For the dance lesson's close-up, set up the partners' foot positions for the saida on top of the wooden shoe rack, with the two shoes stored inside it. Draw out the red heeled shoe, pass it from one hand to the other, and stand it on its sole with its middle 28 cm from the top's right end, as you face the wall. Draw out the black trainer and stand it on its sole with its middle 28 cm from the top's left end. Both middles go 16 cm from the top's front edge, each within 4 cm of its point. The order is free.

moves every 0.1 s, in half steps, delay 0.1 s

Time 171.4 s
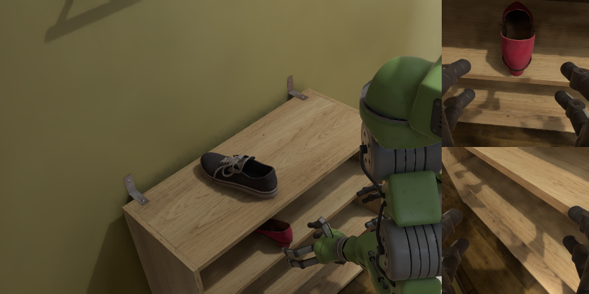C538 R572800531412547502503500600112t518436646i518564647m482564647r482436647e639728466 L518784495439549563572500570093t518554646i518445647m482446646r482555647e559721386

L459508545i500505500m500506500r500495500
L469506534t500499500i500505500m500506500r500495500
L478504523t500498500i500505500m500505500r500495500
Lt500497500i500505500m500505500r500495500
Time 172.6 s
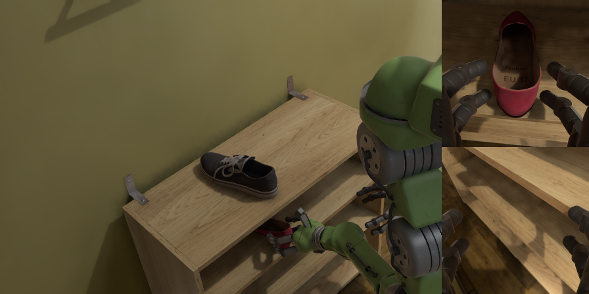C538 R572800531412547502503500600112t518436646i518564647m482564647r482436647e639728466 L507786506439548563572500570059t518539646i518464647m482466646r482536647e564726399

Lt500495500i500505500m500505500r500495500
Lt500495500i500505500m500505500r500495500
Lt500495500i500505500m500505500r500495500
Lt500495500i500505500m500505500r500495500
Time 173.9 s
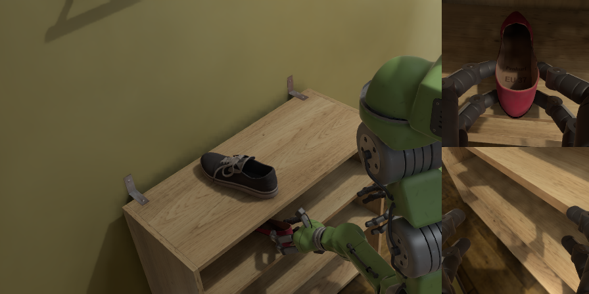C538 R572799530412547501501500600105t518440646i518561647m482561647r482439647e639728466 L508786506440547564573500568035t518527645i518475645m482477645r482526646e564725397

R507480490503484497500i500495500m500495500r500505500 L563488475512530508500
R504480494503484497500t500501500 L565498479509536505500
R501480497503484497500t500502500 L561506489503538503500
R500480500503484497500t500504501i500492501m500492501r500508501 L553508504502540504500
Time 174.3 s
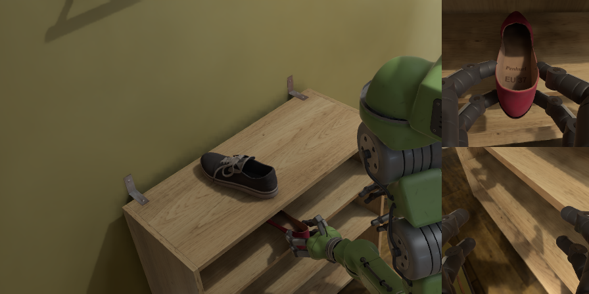C538 R574795527413549493490497599097t518443646i518556647m482556647r482444647e638727466 L520784501453540578585499552035t518527645i518475645m482477645r482525646e566722387

R498480501503484497500t500501500i500499500m500499500r500501500 L545506517500540504500
R498478501504486498500i500502500m500502500r500498500 L535502532502538504500
R498478501503486497500 L526498547503538503500
R498478501503484497500i500502500m500502500r500498500 L516496559504540500500
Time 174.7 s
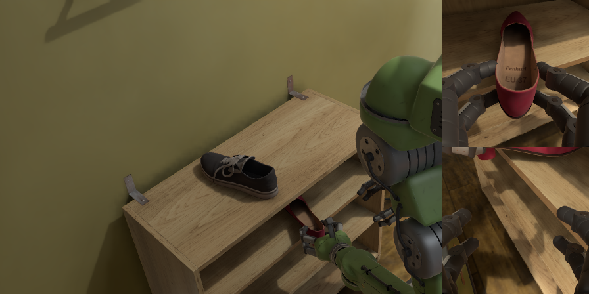C538 R574791527416552485479495598092t518445647i518553647m482553647r482447647e638727468 L531785504475539588596501527035t518527645i518475645m482477645r482525646e572722387

R496476502505484496500 L507496563502540499500
R496476500504484498500 L501494559497540499500
R496478500504484498500 L499492551493538499500
R496478502503486497500 L500490533491538500500
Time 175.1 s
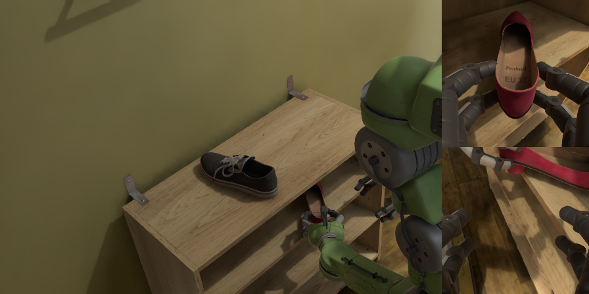C538 R573786527419554477468493595094t518445647i518555647m482555647r482445647e638726471 L534785517500538592600501499035t518527645i518475645m482477645r482525646e572727401

R496476500503486497500 L501490517491538500500
R496476500503484497500 L506492499494538501500
R496478500504484498500 L513496485496538500500
R495480498504484498500 L516500473498538501500
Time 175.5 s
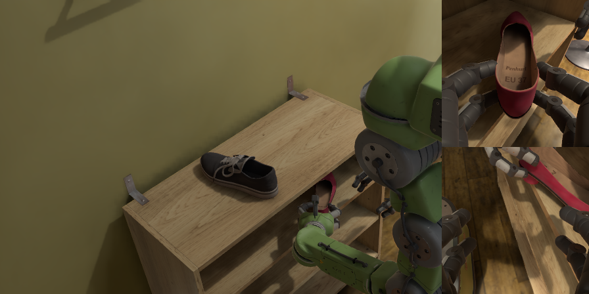C538 R573781527424557470458492590094t518445647i518555647m482555647r482445647e638726474 L536784521525544586596500473035t518527645i518475645m482477645r482525646e568729412

R494482496503484497500 L517504466500540500500
R494486496500486496500 L517506461502540499500
R492492493498486496500 L516506459502540499500
R490502489497486495500 L518506458500538500500
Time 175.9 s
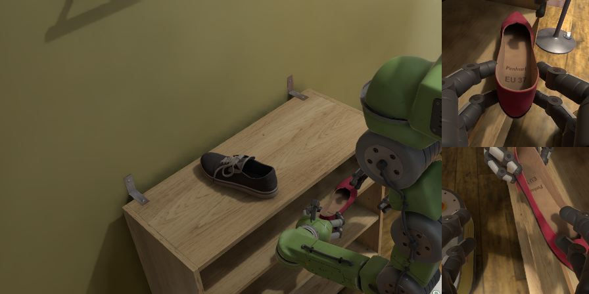C538 R572778526429559463448491585094t518445647i518555647m482555647r482445647e637725478 L540785513547545576585500447035t518527645i518475645m482477645r482525646e564730417

R490510487497486493500 L518506458500538500500
R490516483494488492500 L514506463502534499500
R493520479492490493500 L509504472502526499500
R496514486494494496500 L506502484500516500500
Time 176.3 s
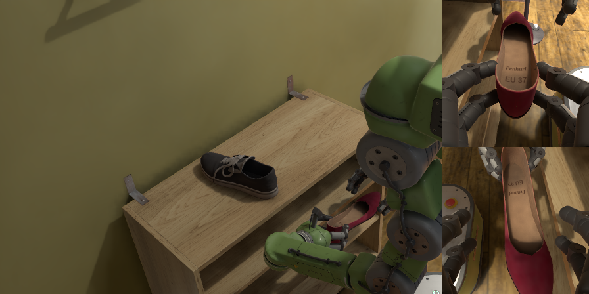C538 R570780524436561454440497580094t518445647i518555647m482555647r482445647e636725482 L544786504565545561569500427035t518527645i518475645m482477645r482525646e559730422

L504500494500506500500
R500500500500500500500
hold
hold
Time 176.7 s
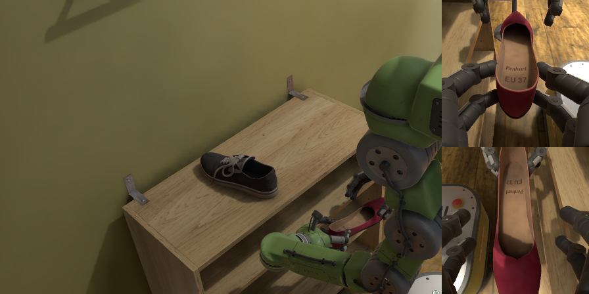C538 R569782522438561451438500578094t518445647i518555647m482555647r482445647e636726483 L545787502569545557564500423035t518527645i518475645m482477645r482525646e558730423

hold
R502498499
L502498499
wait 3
R483518486496496500500t500506500i500496500m500496500r500504500
R466536474490492502500
R462540469i500496500m500496500r500504500 L500498500
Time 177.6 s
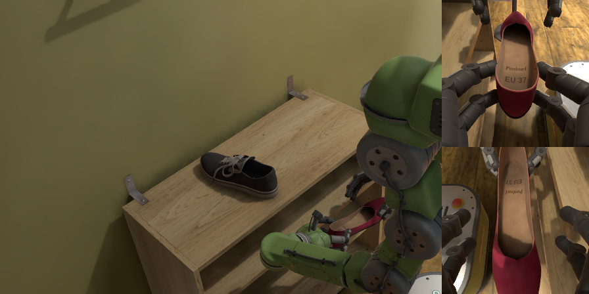C538 R568783521439561450437501578092t518446647i518554647m482554647r482446647e635726484 L545787502569545557564500423035t518527645i518475645m482477645r482525646e558730423

R468532473496498502500i500496500m500496500r500504500
R477522478i500496500m500496500r500504500
R483514483t500501500i500496500m500496500r500504500
R491508491t500503500i500495500m500495500r500505500
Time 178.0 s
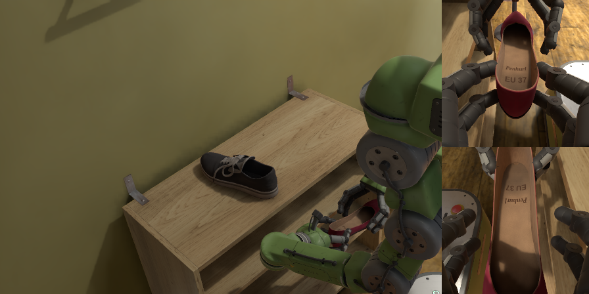C538 R561790515440558445435503576082t518451647i518549647m482549647r482451647e634727487 L545787502569545557564500423035t518527645i518475645m482477645r482525646e558730423

Rt500503500i500495500m500495500r500505500
Rt500503500i500495500m500495500r500505500
Rt500503500i500495500m500495500r500505500
Rt500503500i500495500m500495500r500505500
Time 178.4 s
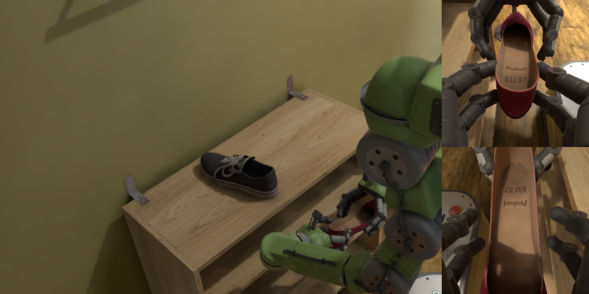C538 R560791514439558445435503576074t518454646i518544647m482543647r482456647e634728486 L545787502569545557564500423035t518527645i518475645m482477645r482525646e558730423

Rt500504500i500495500m500495500r500505500
Rt500505500i500495500m500495500r500505500
Rt500505500i500495500m500495500r500505500
Rt500505500i500495500m500495500r500505500
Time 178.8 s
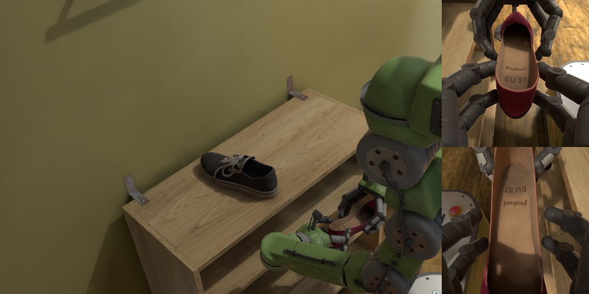C538 R560791514439558446435503576063t518459646i518538647m482538647r482462647e634728486 L545787502569545557564500423035t518527645i518475645m482477645r482525646e558730423

Rt500505500i500495500m500495500r500505500
Rt500505500i500495500m500495500r500505500
Rt500505500i500495500m500495500r500505500
Rt500505500i500494500m500494500r500501500
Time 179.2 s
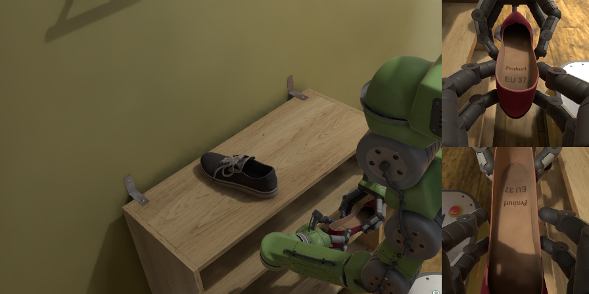C538 R560791514439558446435503576051t518465647i518532647m482532647r482467647e634728486 L545786502569545557564500423035t518527645i518475645m482477645r482525646e558730423

Rt500505500i500499500m500494500
Rt500499500m500494500
Rt500505499i500492498m500493498r500508498
Rt500517495i500475492m500478492r500524493 Lt500481493i500528489m500528488r500471488
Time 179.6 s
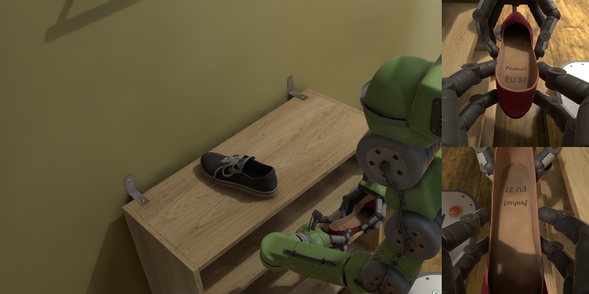C538 R560791514439558446435503576048t518467647i518530647m482526647r482468647e634728486 L545787502569545557564500423035t518526645i518475645m482477645r482525646e558730423

Rt500528490i500462484m500466484r500538485 Lt500493498i500510497m500510497r500490497
Rt500530489i500458481m500464483r500539483 L501498497t500501500i500499500m500499500r500501500
Rm500469485r500536484 Lt500501500i500499500m500499500r500501500
R502500499t500529489i500458481m500473488r500532486 Lt500502500i500499500m500499500r500501500
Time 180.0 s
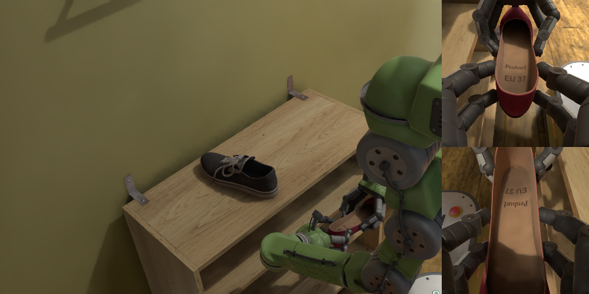C538 R560791514439557445435503576043t519470646i518529646m482516643r482478644e634728486 L545787502569544557564500423039t518528645i518473646m482474646r482527646e558730423

Ri500459482m500486494r500520492 L500496500t500502500i500499500m500499500r500502500
Rm500487496 L499496498t500506500i500494500m500493500r500507500
L491494491t500512501i500488501m500486501r500512501
L481488482t500516501i500483501m500482501r500516501
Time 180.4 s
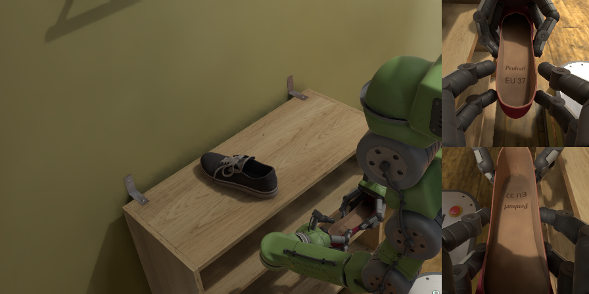C538 R560791514439558445435503576044t519470646i518530646m482511642r482483643e634728486 L544786502569545557564500423047t518532646i518470646m482470646r482531646e558730423

L463480468t500517501i500482501m500482500r500517500
L449476456t500510500
L441482448
L440492451m500497500r500503500
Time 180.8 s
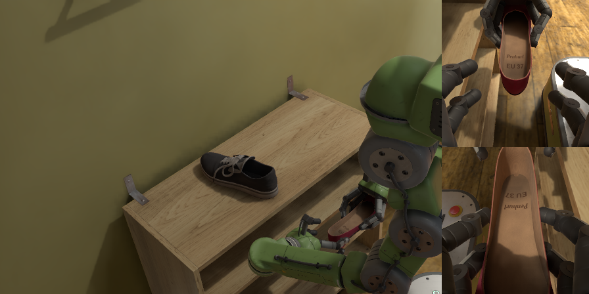C538 R560791514439558446435503576044t519470646i518530646m482511642r482483643e634728486 L536782495569544557564500423083t518550647i518451647m482451647r482549647e557730424

L462498469
hold
L501500497
Rt499529489i500458481r500519493
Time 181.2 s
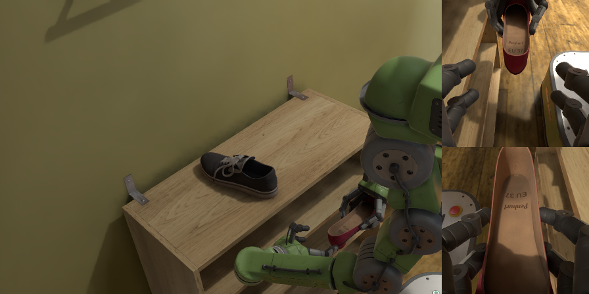C538 R560791514439558446435503576044t519470646i518530646m482511642r482483643e634728486 L529782489569544557564500423085t518550646i518450647m482449647r482551647e553729425

R499492498
R492456488501500502500
R487416477502502504500m501487495
R479396470t500526490i501461483m501491497r501516494
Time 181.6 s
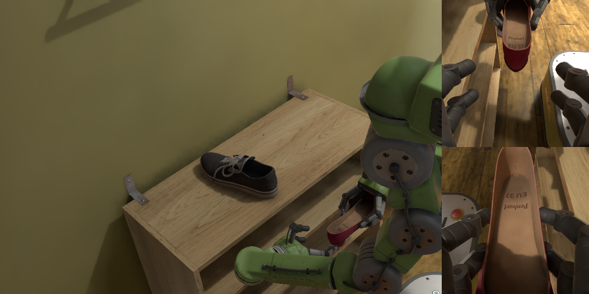C538 R559786513439558446435502576044t519470646i518530646m482511642r482483643e635727485 L529782489569545557564500423085t518550646i518450647m482449647r482551647e553729425

R472396464501498502500t500529488i501458480m501487495r501519492
R467398462501498502500t499530488
R465400463t499529489m501487495r501519493
R465400472498506501500m501487495r501519493
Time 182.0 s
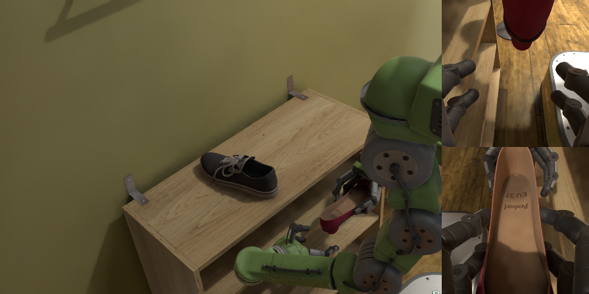C538 R553764505438559447435501576044t519470645i518530646m482511642r482483643e639723479 L529782489569544557564500423085t518550646i518450647m482449647r482551647e553729425

R463398486498512501500
R463400511499518503500
R465406534499524503500
R469418556499532503500
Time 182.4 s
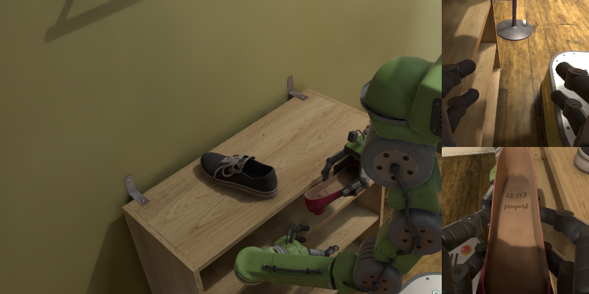C538 R545744505433558454443501582044t519470645i518530646m482511642r482483643e640719479 L529782489569544557564500423085t518550646i518450647m482449647r482551647e553729425

R472428568499536503500i501458480m501488496r501519493
R477444570501538502500
R480460567501538502500
R480478562501538502500
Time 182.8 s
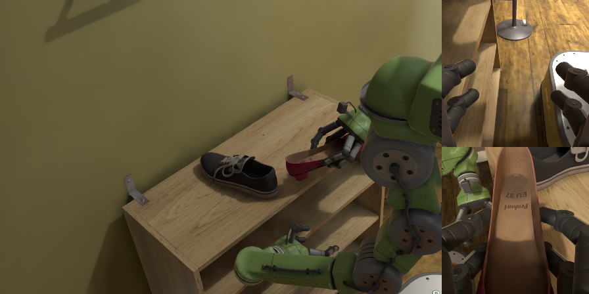C538 R539730519423558472466501594044t519470645i518530646m482512643r482483644e637717483 L529782489569545557564500423085t518550646i518450647m482449647r482551647e553729425

R479490558501540502500e495508504
R472504553500540500500e495514504 Le502502499
R466512551500540500500
R463518548500540500500
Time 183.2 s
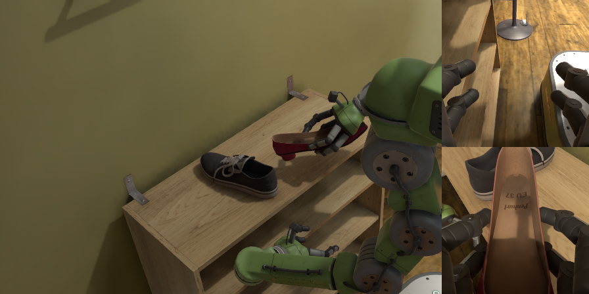C538 R533729532418557494493501600044t519470645i518530646m482512643r482483644e635719484 L529782489569545557564500423085t518550646i518450647m482449647r482551647e553730425

R460520547501540502500
R460520547503538501500t500530488i501457479m501488496r501518493
R462518546502538499500
R462516546501540497500
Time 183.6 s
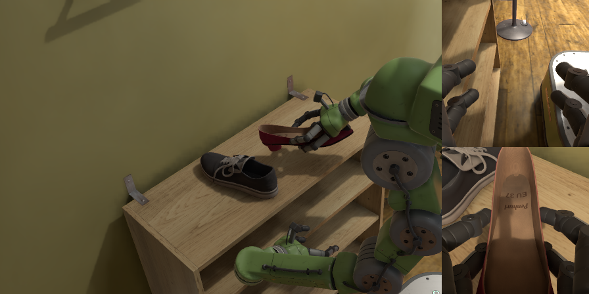C538 R524732543419557517521501598044t519470645i518530646m482512643r482483644e632720486 L529782489569545557564500423085t518550646i518450647m482449647r482551647e553729425

R464514545501540497500
R464512545502540499500
R465512543500538500500
R471516533500530500500
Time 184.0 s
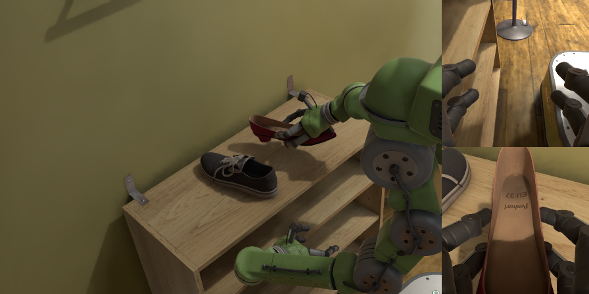C538 R516735554428558538548501588044t519470645i518530646m482512643r482483644e626720490 L529782489569545557564500423085t518550646i518450647m482449647r482551647e553729425

R478522523501520497500i501457479m501488497r501517494
R484528514
R491528509
R495526504i501457478m501487495r501517494
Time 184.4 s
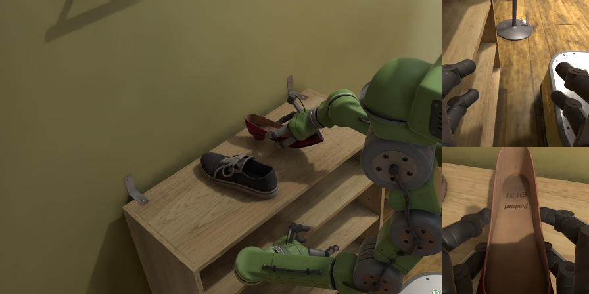C538 R512740559434559547558501581044t519470645i518530646m482512644r482483644e619719493 L529782489569545557564500423085t518550646i518450647m482449647r482551647e553729425

R497520503
R498516501
Ri501457479m501487495r501518493
hold
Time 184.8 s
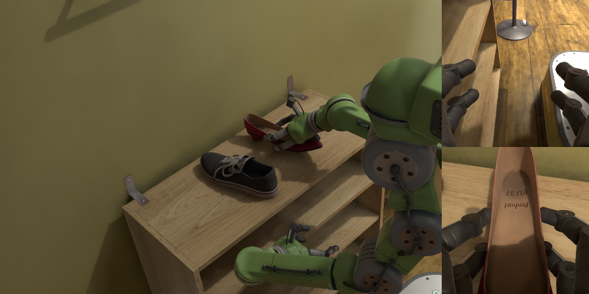C538 R511742560433557547558501581044t519471645i518530645m482513644r482483644e619720493 L529782489569545557564500423085t518550646i518450647m482449647r482551647e553729425

hold
Rt499515496i501476493m501493498r501509497
R502508499t500499500i500499500m500499500r500501500
Ri500501500m500501500r500499500
Rt500499500r500499500
Rt500499500i500501500m500501500
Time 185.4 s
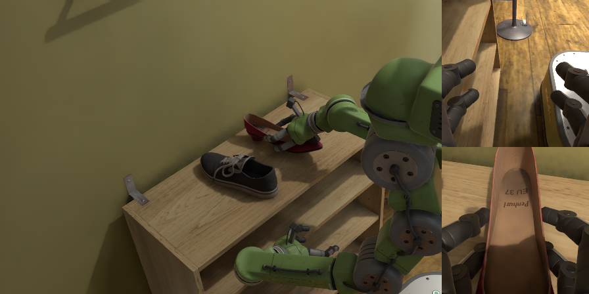C538 R511743560433557547558500581049t519468645i518533646m482515645r482480645e619720493 L529782489569545557564500423085t518550646i518450647m482449647r482551647e553729425

Rt500499500m500501500r500499500
R502496499t500493501i500507501m500514501r500486501
Rt499485501i500515501m500530501r500474501
Rt499480501i500519501m500535500r500469500
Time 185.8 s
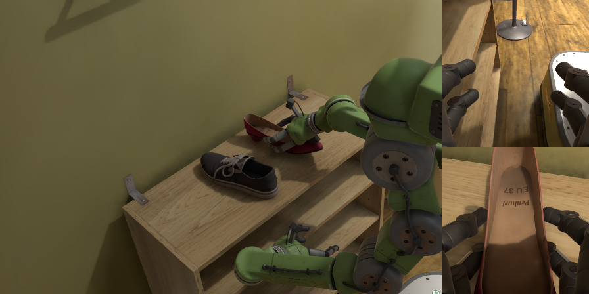C538 R511743560434558547558500582056t519464646i518536646m482520646r482476646e619720493 L529782489569545557564500423085t518550646i518450647m482449647r482551647e553729425

R504496498t499482500i500518500m500529499r500476499
R512486492t500490500m500515500r500487500
R523472483t500497500i500504500m500505500r500496500
R541452470t500502500i500499500
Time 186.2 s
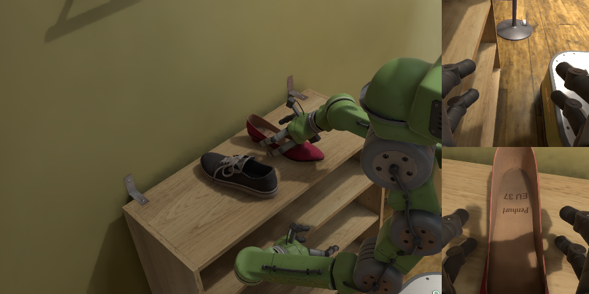C538 R512742559434558547558500582099t518442647i518557647m482555646r482445646e619720493 L529782489569545557564500423085t518550646i518450647m482449647r482551647e553729425

R554436460
R561428456500502500500
R563426455
R563426455
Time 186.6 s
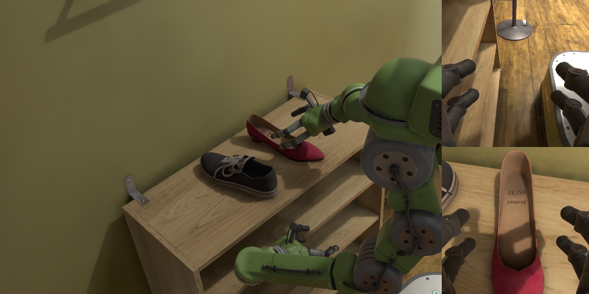C538 R523728551434558547558500581096t518444647i518556647m482556646r482444646e630718487 L529782489569544557564500423085t518550646i518450647m482449647r482551647e553729425

R558432458
R537456474
R515482491
hold
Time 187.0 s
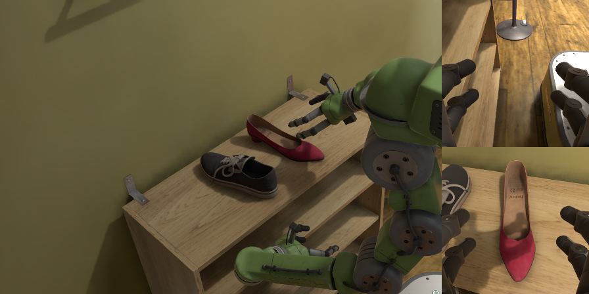C538 R533717544434558547558500581096t518444647i518556647m482556646r482444646e635716484 L529782489569544557564500423085t518550646i518450647m482449647r482551647e553729425

hold
hold
hold
hold
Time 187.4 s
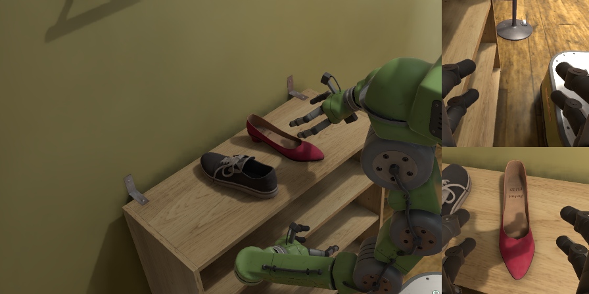C538 R533717544434558547559500581096t518444647i518556647m482556646r482444646e635716484 L529782489569545557564500423085t518550646i518450647m482449647r482551647e553729425

hold
hold
hold
hold
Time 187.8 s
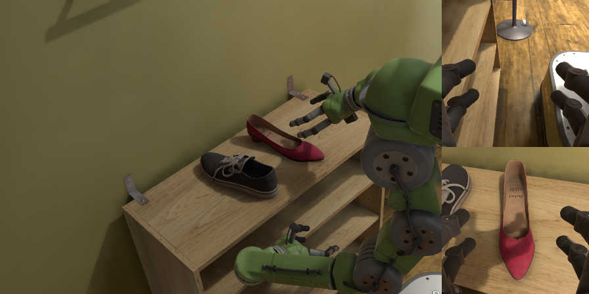C538 R533717544434558547559500581096t518444647i518556647m482556646r482444646e635716484 L529782489569545557564500423085t518550646i518450647m482449647r482551647e553729425

hold
hold
hold
hold
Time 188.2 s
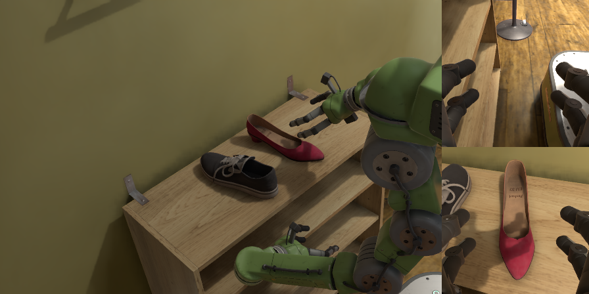C538 R533717544434558547559500581096t518444647i518556647m482556646r482444646e635716484 L529782489569545557564500423085t518550646i518450647m482449647r482551647e553729425

done
